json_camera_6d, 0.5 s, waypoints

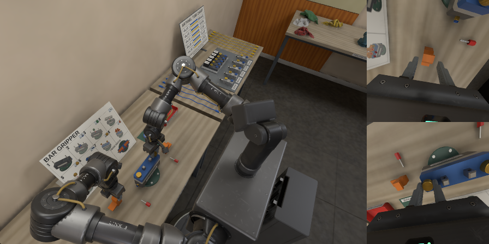R -149 162 1094, -9 64 76, -56 60 -57, 25. L -316 336 974, -9 64 76, 88 42 -25, 48. Base. Camera 1886, 9 -64 -76
{"right": {"position": [-0.149, 0.162, 1.094], "rotation": [0.822, 0.479, -0.307, -0.562, 0.600, -0.569], "gripper": 0.025}, "left": {"position": [-0.316, 0.336, 0.974], "rotation": [0.475, -0.647, 0.596, 0.876, 0.416, -0.245], "gripper": 0.048}, "base": [0.000, 0.000, 0.000]}

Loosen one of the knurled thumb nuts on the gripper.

{"right": {"position": [-0.147, 0.161, 1.093], "rotation": [0.821, -0.388, 0.419, 0.565, 0.664, -0.491], "gripper": 0.015}, "left": {"position": [-0.316, 0.336, 0.974], "rotation": [0.475, -0.647, 0.597, 0.875, 0.417, -0.245], "gripper": 0.048}, "base": [0.000, 0.000, 0.000]}
